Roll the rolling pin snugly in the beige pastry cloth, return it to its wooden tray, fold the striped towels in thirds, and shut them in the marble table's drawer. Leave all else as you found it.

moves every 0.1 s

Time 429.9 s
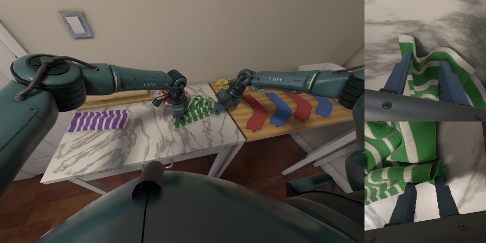C549 R545615369460592502591539513031e604539308 L492611354498600509487491599040e439532304 E489549

R496503498505495497500 L498484495
R497503498505495497500 L498485495500501500500
R497503499504496499500 L499490497500507501500
L499495498500513503500
L499497498501516504500
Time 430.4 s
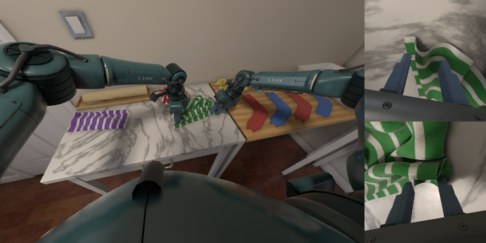C549 R543615368463593506591535521033e605538308 L491606352497600509500491600040e437528303 E489549

L499498498501517503500
L499498499501517503500
L499498499501517503497
R500503499 L500497499501517503500
L499497499501517503500
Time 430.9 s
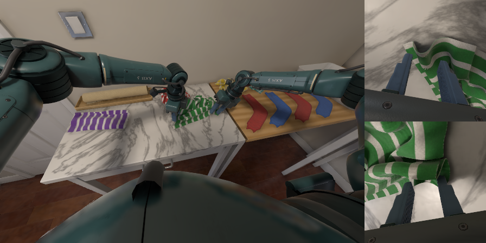C549 R544615368463593506591535521033e605538308 L491604351495599513531490594037e436526303 E489549

L499497499501517503500
L499498499501516503500
L499498499501516503500
L500497498501517503500e500493499
L500497498502517503500
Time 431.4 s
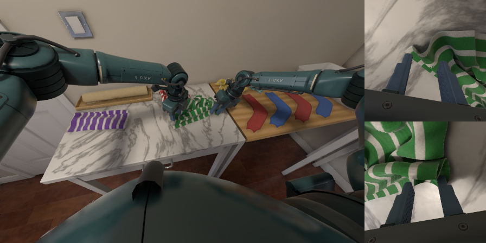C549 R544615368463593506591535521033e605538308 L491603350494598516559491580037e435524302 E489549

L499498499502516504500
L499498499501516504500
L500497499501517503500
L500497498501517503500
L499497499501516503500
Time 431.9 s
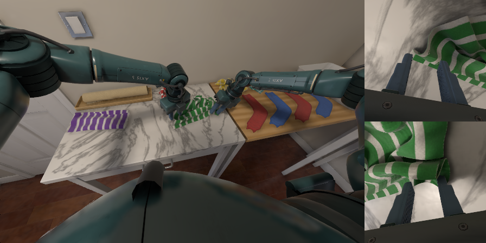C549 R544615368463593506591535521033e605538308 L490601349493598521581494558037e434522302 E489549

L500497499501516503500
L500497499501517503500
L500497499501517503500
L499498499501516503497
L499498498501516503500
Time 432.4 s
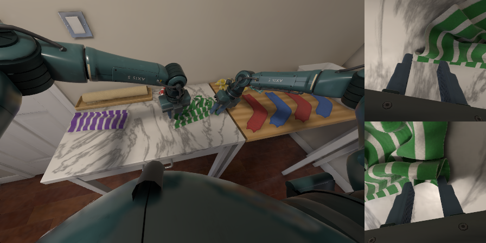C549 R544615368463593506591535521033e605538308 L490600348494597524595498531034e432521301 E489549

L500498498501516503500
L500498499501510502500
hold
hold
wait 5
L501501501
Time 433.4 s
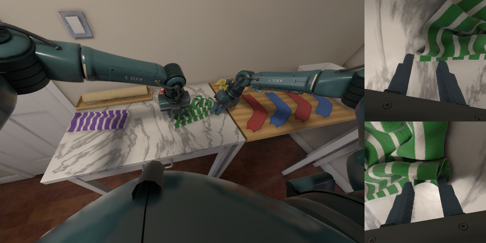C549 R544615368463593506591535521033e605538308 L490599348495596526598500520034e430520301 E489549

hold
hold
hold
R500504500500502496500 L503508499499497499500
R499505500501504493500 L506515498498493498500
R499505500502505491500 L507519498498491498500
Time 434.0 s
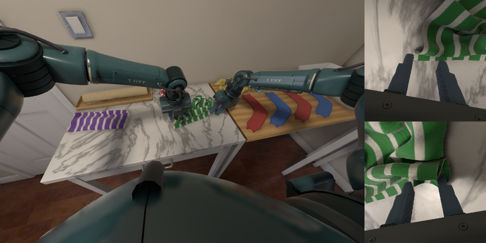C549 R543615368468594508593530519033e604537309 L491602348495597524597499524034e432522302 E489549

R500505500503505491500 L507518498498490498500
R500505500503505491500 L506519498498491497500
R500505499502505491500 L506518498498491497500
R500505499502504491500 L504516500
R500505500503504491500 L501514501
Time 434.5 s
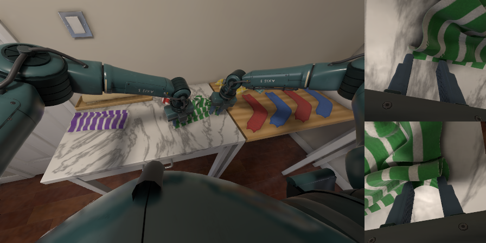C549 R543616369484598515598514512034e600533311 L494612347496598520592496539034e436529303 E489549

R500505500504505492500 L500513502500500500500
R500505500504505492500 L500513502
L500510501
L500506501
L500505500
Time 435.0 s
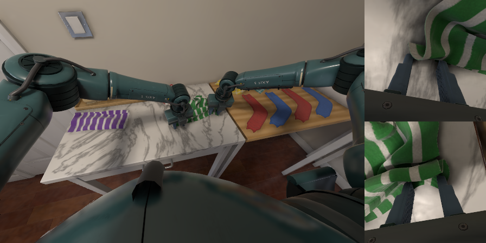C549 R543617369496598521600503506034e597531314 L494617347496598520592496539034e437532304 E489549

L500505500
hold
hold
R500503499499500500496
hold
hold
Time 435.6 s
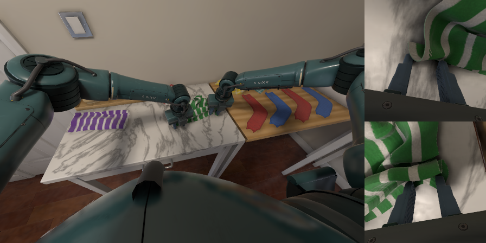C549 R543617369496598520600503506030e597531314 L494617348495598521592496539034e437532304 E489549

hold
R499503500500500500496
hold
hold
R500502500
